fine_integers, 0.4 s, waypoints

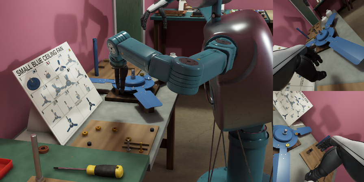R 468 -230 273, 0 0 -100, 97 26 0, 86, tips 15 -4 124, 21 97 125, 4 98 125. L 502 278 140, 0 -1 -100, -41 91 -1, 28, tips 15 -26 124, 24 -68 125, 6 -68 125. Base. Camera 146 1512 616, 22 -91 -36, -97 -23 -2
46753,-23030,27266,19082,24922,50,8638,1484,-406,12406,2105,9705,12530,411,9759,12531,50226,27810,14002,-6516,30701,-113,2765,1524,-2555,12412,2397,-6809,12503,622,-6832,12517,0,0,0

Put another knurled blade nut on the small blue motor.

46749,-23037,27263,19082,24916,33,8678,1495,-452,12406,2098,9645,12525,416,9796,12529,50199,38312,6398,-14047,28085,-23,2795,1541,-2520,12415,2393,-6796,12501,619,-6898,12515,7,1,2
